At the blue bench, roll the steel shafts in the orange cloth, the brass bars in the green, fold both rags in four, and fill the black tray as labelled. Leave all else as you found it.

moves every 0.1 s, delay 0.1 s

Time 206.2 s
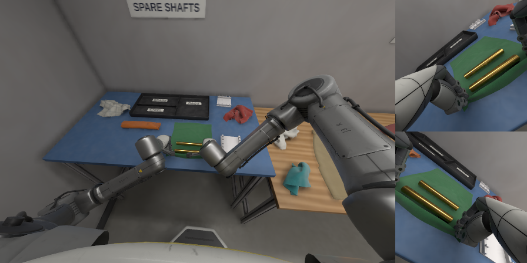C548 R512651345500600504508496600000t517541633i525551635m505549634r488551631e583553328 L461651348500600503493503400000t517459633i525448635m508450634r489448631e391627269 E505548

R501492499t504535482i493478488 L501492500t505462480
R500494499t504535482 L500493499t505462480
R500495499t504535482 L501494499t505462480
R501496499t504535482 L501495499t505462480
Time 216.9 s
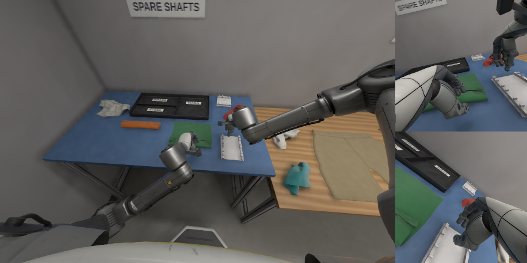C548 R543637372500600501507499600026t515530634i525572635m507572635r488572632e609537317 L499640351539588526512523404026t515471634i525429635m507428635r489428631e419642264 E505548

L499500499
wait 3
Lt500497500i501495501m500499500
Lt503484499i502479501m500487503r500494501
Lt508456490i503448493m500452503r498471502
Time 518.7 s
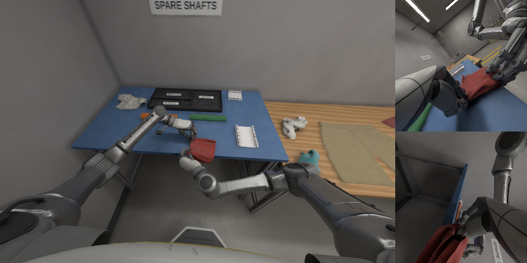C548 R489652346507538592402484514000t518546635i527556636m509555636r489551632e594615297 L493651372540591497409540507000t516463633i525450634m507450635r489449632e409616302 E505548

Rt506544476 Lt504463482
Rt506544476 Lt504463482
Rt506544476 Lt504463482
Rt506544476 Lt504463482
Rt506544476 Lt504463482
Rt506544476 Lt504463482
Rt506544476 Lt504463482
Rt506544476 Lt504463482
Rt506544476 Lt504463482
Rt506544476 Lt504463482
Rt506544476 Lt504463482
Rt506544476 Lt504463482
Rt505541478i492475488m497488493r500501500 Lt504463482
Rt502523489i495488495m498497497r500508500 Lt504463482
Rt499497497i499507500m499510499r500519502 Lt504463482
R500499499t497484499i499514499m500513500r500519500 Lt504463482
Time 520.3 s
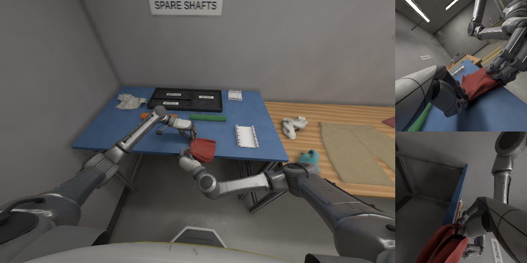C548 R488652346507538592402484514000t518546634i526559637m506558635r489560632e594615297 L493651372540591497409540507000t516463633i525450634m507450635r489449632e409616302 E505548

Rt497481499i499514498m500516500 Lt504463482
Lt504463482
Rt499495500i500504500m500504500 Lt504463482
Lt504463482
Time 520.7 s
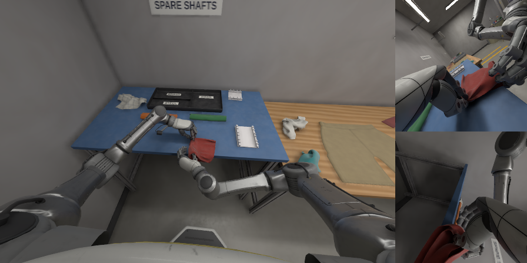C548 R488652346507538592402484514028t515528634i525573635m506573635r489572632e594615297 L493651372540591497409540507000t516463633i525450634m507450635r489449632e409616302 E505548

Ri500499500 Lt504463482
R500499499t500501500m500499500 Lt504463482
R499499499 Lt504463482
Lt504463482
R499499499 Lt504463482
R499500499 Lt504463482
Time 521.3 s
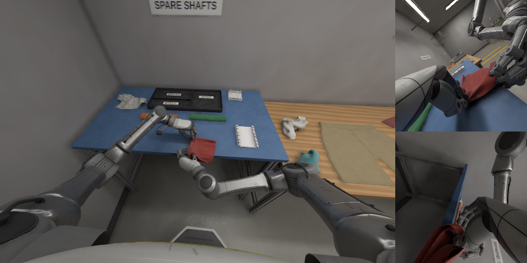C548 R488651346507538592402484514026t515529634i525572635m506572635r489572631e593615297 L493651372540591497409540507000t516463633i525450634m507450635r489449632e409616302 E505548

R499500499 Lt504463482
R499499499 Lt504463482
R499499498 Lt504463482
R499499495e498499502 Lt504463482
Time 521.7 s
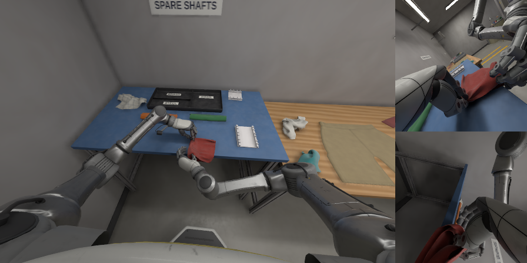C548 R487652346507538592402484514026t515529634i525572635m506572635r489572631e593615297 L493651372540591497409540507000t516463633i525450634m507450635r489449632e409616302 E505548

R499499491e499500501 Lt504463482
R499499488e500502499 Lt504463482
R500499485 Lt504463482
R500499484 Lt504463482
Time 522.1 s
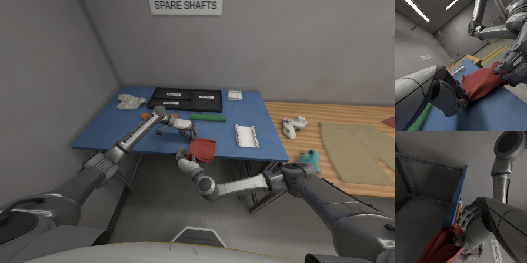C548 R487651342507538592402484514026t515529634i525572635m506572635r489572631e593616296 L493651372540591497409540507000t516463633i525450634m507450635r489449632e409616302 E505548

R500499484 L501499499t504463482
R500498484 Lt504463482
R501496483 Lt504463482
R501493482e501502497 Lt504463482
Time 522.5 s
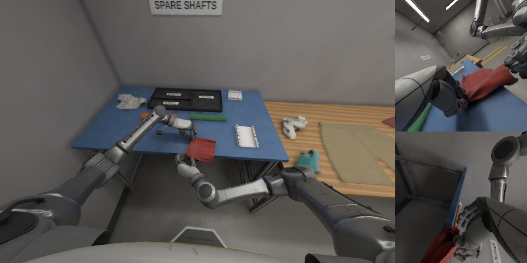C548 R487651337507538592402484514026t515529634i525572635m506572635r489572631e593618294 L493651372540591497409540507000t516463633i525450634m507450635r489449632e409616302 E505548

R500490481e500501498 Lt504463482
R500487481 Lt504463482
R500488482 Lt504463482
R500491487 Lt504463482
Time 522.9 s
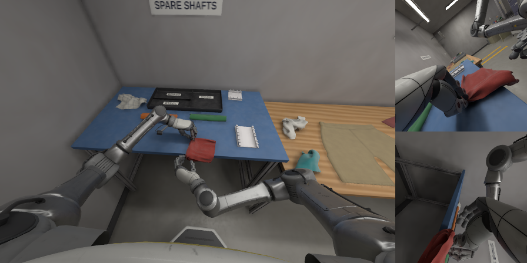C548 R487648330507538592402484514026t515529634i525572635m506572635r489572631e593620292 L493651372540591497409540507000t516463633i525450634m507450635r489449632e409616302 E505548

R500494492 Lt504463482
R501497496 Lt504463482
Lt504463482
Lt504463482
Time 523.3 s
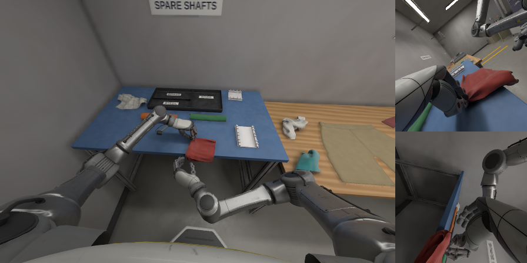C548 R487645326507538592402484514026t515529634i525572635m506572635r489572631e593621291 L493651372540591497409540507000t516463633i525450634m507450635r489449632e409616302 E505548

Lt504463482
Lt504465484i494519490m498509494r500499500
Lt502479492i498504498m499498498r500491501
L500499499t499499499i500486501m500484501r500483501
Lt498510501i502477501m498478502r500482500
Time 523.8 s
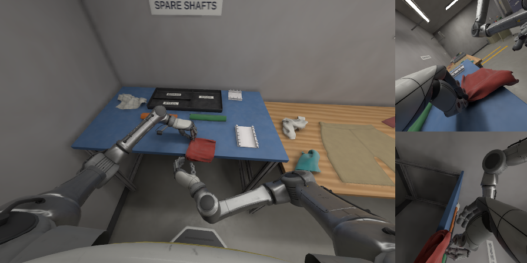C548 R487645326507538592402484514026t515529634i525572635m506572635r489572631e593621291 L493651372540591497409540507000t517462633i525448635m508447635r489444632e409616302 E505548

L500499499t497514502i500477500m499481500
Li500486500r500491499
Lt499504500i499496500m500496499
Li500501500
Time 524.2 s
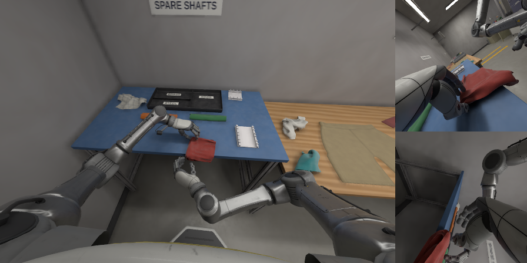C548 R487645326507538592402484514026t515529634i525572635m506572635r489572631e593621291 L493651372540591497409540507031t515472634i525424635m506425635r489427632e409616302 E505548

Lm500500501
L499499499
L498499499
L498499499
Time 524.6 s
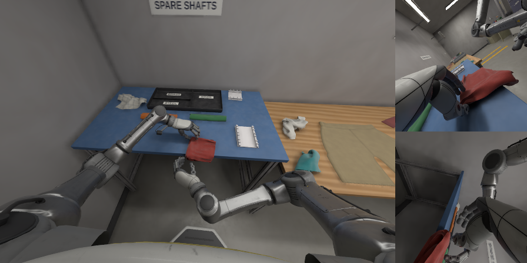C548 R487645326507538592402484514026t515529634i525572635m506572635r489572631e593621291 L492651372540591497409540507031t515473634i525425635m507425636r489425631e408616302 E505548

L498499499t500502501
L498499499
L498499499
L498500499
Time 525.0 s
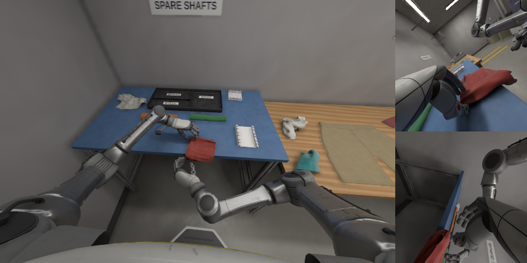C548 R487645326507538592402484514026t515529634i525572635m506572635r489572631e593621291 L491651372540591497409540507031t515473634i525425635m506425636r489425631e408616302 E505548

L498500499
L496500499500500502500
L494500500500500504500
L492500500501500507500t499504500
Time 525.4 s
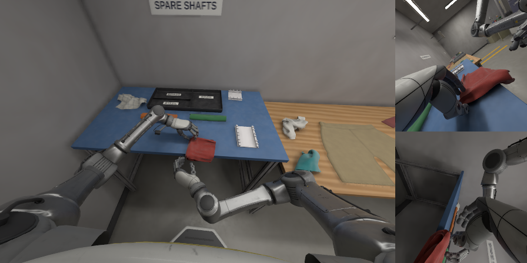C548 R487645326507538592402484514026t515529634i525572635m506572635r489572631e593621291 L490651373539592497408539507030t515472634i525425635m506425636r489425631e407616302 E505548

L490500500501500510500
L489501500501500511500
L489500500501499511500
L489497500501498510500
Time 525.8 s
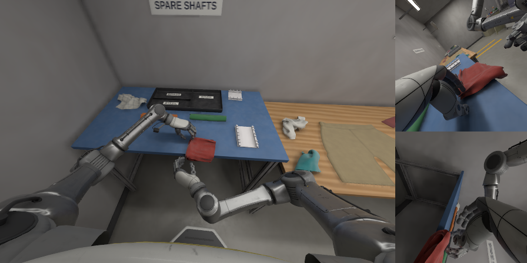C548 R487645326507538592402484514026t515529634i525572635m506572635r489572631e593621291 L485652373524597498403524507032t515473634i525425635m506425636r489425631e404612304 E505548

L490492500500496509500
L491486499500494507500t500499500
L492482499500492505500
L492480499500492504500t500498500
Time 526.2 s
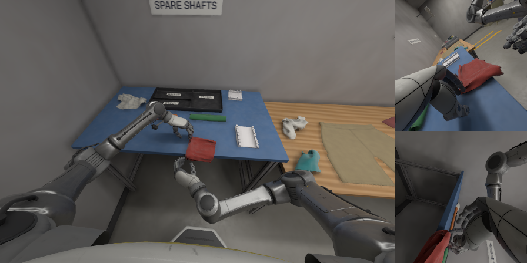C548 R487645326507538592402484514026t515529634i525572635m506572635r489572631e593621291 L480648373514599500401514499033t514475634i525425635m506425636r489425631e400609304 E505548

L494482500499492503500
L496486500499494502500
L498492499500497501500
L499496499500499501500
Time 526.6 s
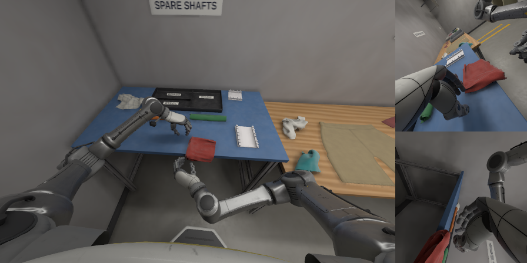C548 R487645326507538592402484514026t515529634i525572635m506572635r489572631e593621291 L478642374511599500401511491032t515474634i525425635m506425636r489425631e398608304 E505548

hold
hold
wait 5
R501498499499500502500t499496500i500504500m500504500r500504500 L501498499500499500500t500501500i500499500m500499500r500499500
R502497500498501503500 L501497499500498500500
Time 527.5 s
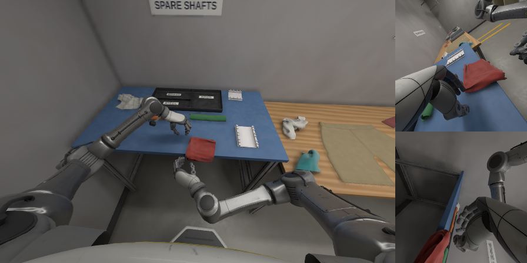C548 R487645326507538592402483514028t515529634i525573635m506572635r489573632e593621291 L478642373510599500401510490032t515474634i525425635m506425636r489424631e398607304 E505548

R505495501496502506500 L501495499500497501500
R507493502495503509500t500499500 L500494499500496501500
R508490503493503512500e512498496 L499493499500495501500
R509489504492504514500e513497496 L499492499500494501500
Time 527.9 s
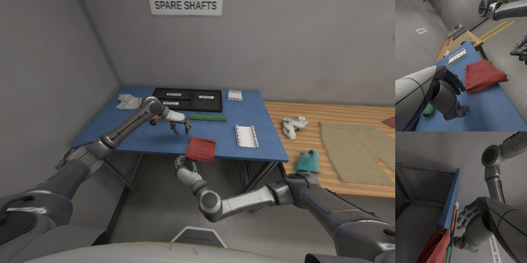C548 R489643327506545589405475518034t514525634i525576635m506576635r489576632e595621290 L478640374509600500402509485034t514474634i525424635m507424636r489424631e397607304 E505548

R510488504491504515500 L499491500500494502500
R510488504491504515500 L499491500500494502500
R511489504491505515500 L499491500500493502500
R510489504492505515500 L500491499500493501500
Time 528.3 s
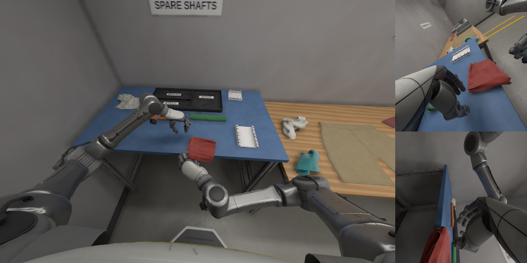C548 R493639329499558581414458530034t514525634i525576635m506576635r489576632e602620286 L476637374507600500403507475034t514474634i525424635m507424636r489424631e396607303 E505548

R510489504492505514500e512499492 L499492500500494501500
R510489504491504515500e512497493 L499492500500494502500
R511489505491504515500 L499491500500494502500
R511489504491504515500 L499491500500493502500
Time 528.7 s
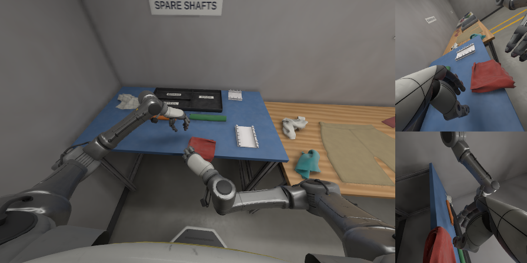C548 R496636331492567574425447540034t514525634i525576635m506576635r489576632e606620283 L476634374505600501405505468034t514474634i525424635m507424636r489424631e395606303 E505548

R510490504492505514500 L499491499500493501500
R510490504492505514500 L499492499500494501500
R510490504491505515500 L498492500500494502500
R511489505491504515500e511498491 L499491500500494502500
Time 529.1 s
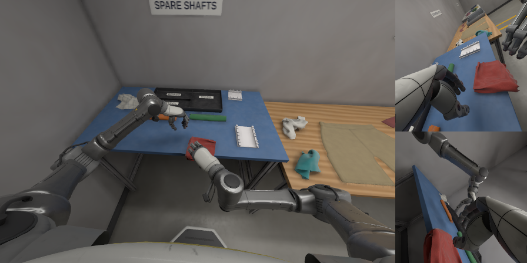C548 R500631333481574564442439553034t514525634i525576635m506576635r489576632e611621277 L475631375503600501409503458034t514474634i525424635m507424636r489424631e395606303 E505548

R511489505491504514500e510497493 L499491500500493502500
R512490506491505513500e509497494 L499491500500493501500
R513490507490506510500 L498491500500493501500
R515489510490507506500 L498490500500492500500
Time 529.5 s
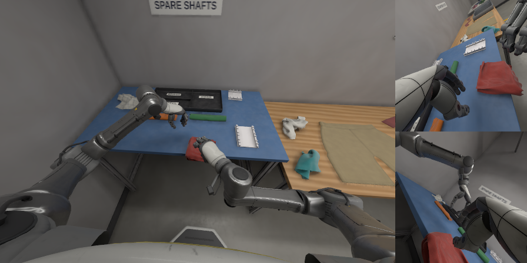C548 R504628335471578556456437564034t514525634i525576635m506576635r489576632e614620275 L474627375501600500413501450034t514474634i525424635m507424636r489424631e395605304 E505548

R518487514488508501500 L498489501501491500500
R521487516487509497500 L498489501501490500500
R522486518486509495500e505473530 L499489501501489500500
R522486518486509494500 L499488501501489499500
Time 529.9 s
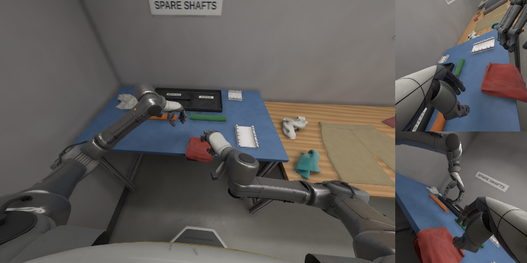C548 R512624341476586545464450579034t514525634i525576635m506576635r489576632e616615279 L473623376501600501421502439034t514474634i525424635m507424636r489424631e395605304 E505548

R522486519486509494500 L498488501501489499500
R522486518485508494500 L498488501501489499500
R523486519485508494500 L498488501501489499500
R523487518486509494500 L498488501501489499500
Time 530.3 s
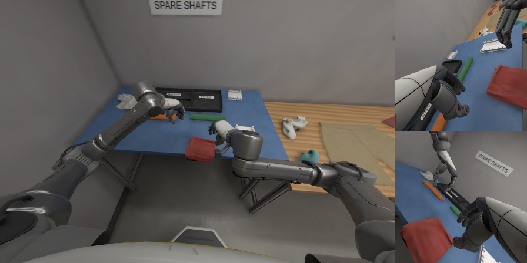C548 R522619349489596525472473592034t514525634i525576635m506576635r489576632e618600293 L473618377502600503433504426034t514474634i525424635m507424636r489424631e396606303 E505548

R520488517488508495500 L499489500501490499500
R516490514489507495500e500475518 L499491500501492500500
R512492510492505496500 L499493500501494500500
R508494506495503498500
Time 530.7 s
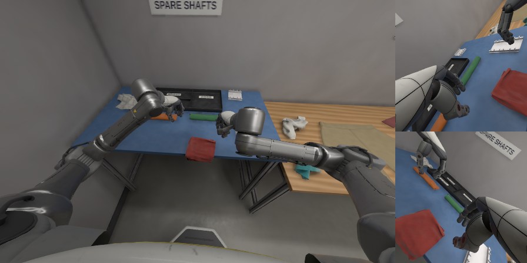C548 R529615355497599511480489597034t514525634i525576635m506576635r489576632e618592298 L472615378503600504442505419034t514474634i525424635m507424636r489424631e397607304 E505548

L500498499500498500500
hold
L500498498500500500500
R500499499
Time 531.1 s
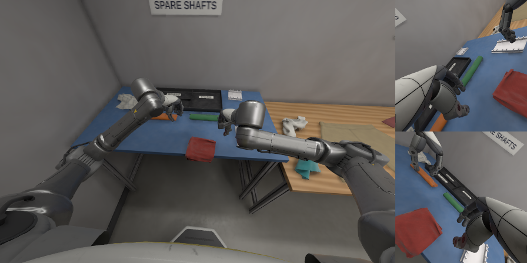C548 R530614356498600508481492598034t514525634i525576635m506576635r489576632e619589300 L472614378503600504444505417034t514474634i525424635m507424636r489424631e397607304 E505548

L500499499
hold
B504501503
B510503509
B519505516
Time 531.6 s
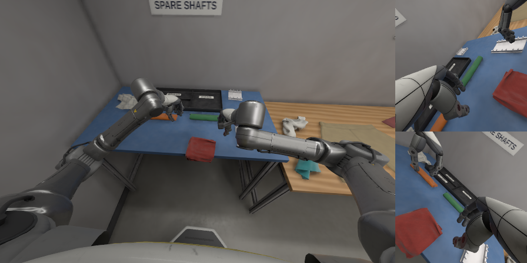C548 R530614356498600509481491598034t514525634i525576635m506576635r489576632e618589302 L472614378503600505444505418034t514474634i525424635m507424636r489424631e396607305 E505548

B527507523
B534510529
B540512534
B546513538
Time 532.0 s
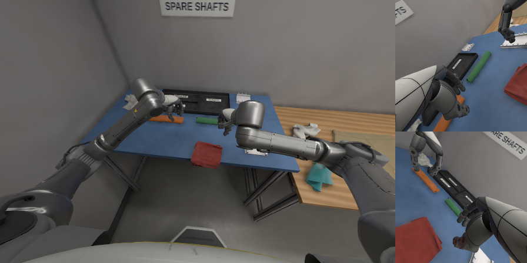C548 R530615356498600508481491598034t514525634i525576635m506576635r489576632e616589305 L472615378503600504444505417034t514474634i525424635m507424636r489424631e395607306 E505548

B549514542
B552516545
B554516546
B556516547
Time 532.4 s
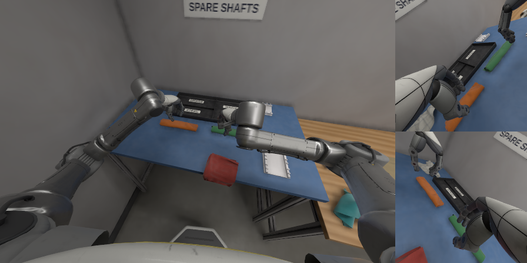C548 R530614356498600508481491598034t514525634i525576635m506576635r489576632e616589305 L472614378503600504444505418034t514474634i525424635m507424636r489424631e395607305 E505548

B554516546
B552516544
B549514541
B545513538
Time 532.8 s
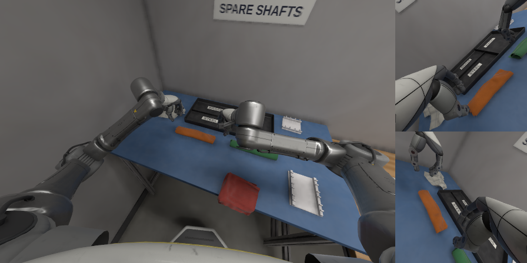C549 R530615355498600508481492598034t514525634i525576635m506576635r489576632e617589304 L472614377503600504444505418034t514474634i525424635m507424636r489424631e395607304 E505548

B539511533
B532509528
B525507521
B517505515
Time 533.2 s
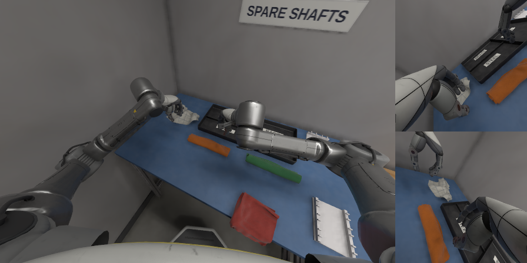C549 R530615355498600508481492598034t514525634i525576635m506576635r489576632e618589301 L472615377503600504444505418034t514474634i525424635m507424636r489424631e396607303 E505548

B509503508
hold
hold
hold
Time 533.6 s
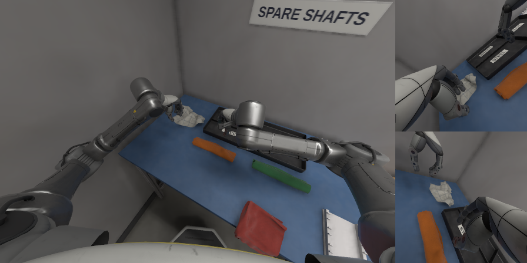C548 R530614355498600508481492598034t514525634i525576635m506576635r489576632e619589300 L472614377503600504444505418034t514474634i525424635m507424636r489424631e397607303 E505548

R501500500
hold
hold
hold
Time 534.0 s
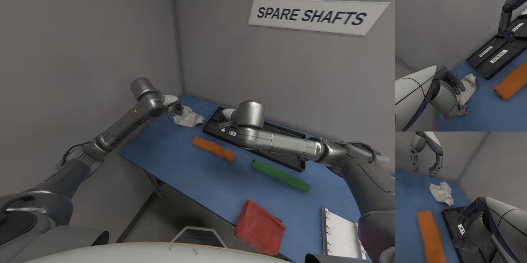C548 R530615356498600508481492598034t514525634i525576635m506576635r489576632e619589300 L472615378503600504444505418034t514474634i525424635m507424636r489424631e397607304 E505548

hold
E502499
E513492
E527485
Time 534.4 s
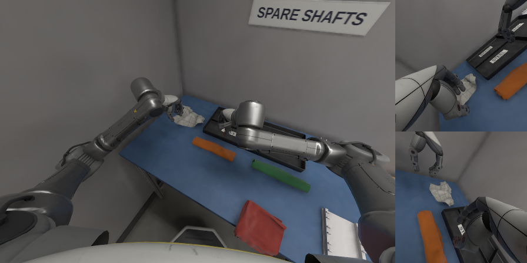C548 R531614356498600508481491598034t514525634i525576635m506576635r489576632e619589300 L472614378503600504443505418034t514474634i525424635m507424636r489424631e397607304 E505548

E532482
hold
hold
hold
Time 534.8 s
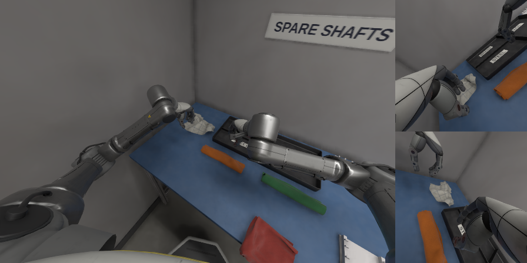C545 R545616351499600508492491599034t514525634i525576635m506576635r489576632e626590286 L489616379503600504435505424034t514474634i525424635m507424636r489424631e406608315 E512544

hold
hold
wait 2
R499501502500499500500t500502500i500498500m500498500r500497500 L500501501
R498502507500497500500t500503500i500499500m500499500 L500503505
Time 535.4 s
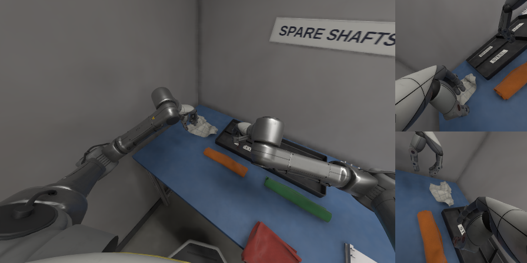C544 R546616351499600508493492599033t514526634i525576635m506575635r489576632e626591285 L490616380504600504434505425034t514474634i525424635m507424636r489424631e407608316 E512544

R496505515500495500500t501514497i499493499m500496499 L499506510
R494508522500493500500t500502500i500498500m500498500 L499509515500501500500
R492511528500491500500t500505499i500497500m500498500 L498512520
R492512532500490500500t500512497i499493498m500496499 L498514524500501500500
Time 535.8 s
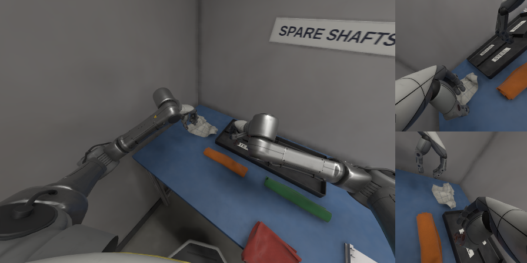C544 R543620360499600507483492598023t516532633i525572635m506572635r489573632e624590287 L490620386503600503433505426034t514474634i525424635m507424636r489424631e408608316 E512544

R491512535500489500500t499496501i500501500m500501500 L498516525500501500500
R491513536500489500500 L498516525500502500500
R490513535500488500500 L498516525
R490513535500488500500 L498515525501501500500
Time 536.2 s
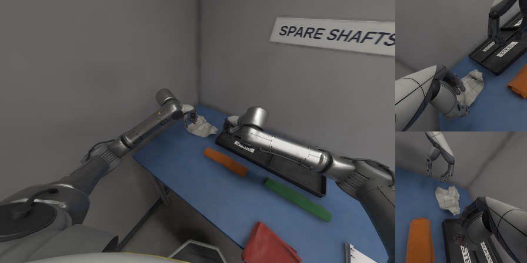C545 R539625374498600506468494594027t515529634i525572635m506573635r489573632e618589293 L489627397503600502432504427034t514474634i525424635m507424636r489424631e411607319 E512544

R490512535500488500500t500499500 L498515524
R491512535501489500500e481491519 L498515524500501501500
R492513534501489501500 L498516524
R492513531500490501500 L499516523501502500500
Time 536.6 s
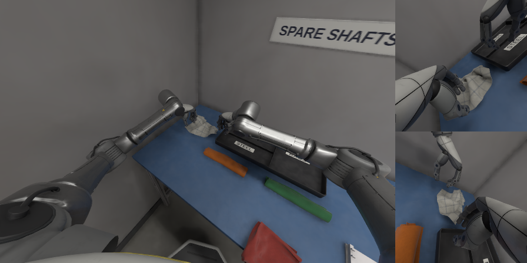C545 R535631389498600504453495588028t515529634i525573635m506573635r489573632e611585301 L488634407502600502431503428034t514474634i525424635m507424636r489424631e416605322 E512544

R493514528500490500500 L498517520501502500500
R493514524501491500500 L498517518501503500500
R494514521501491500500 L498518517501503500500
R494514519500492500500 L498518516501503500500
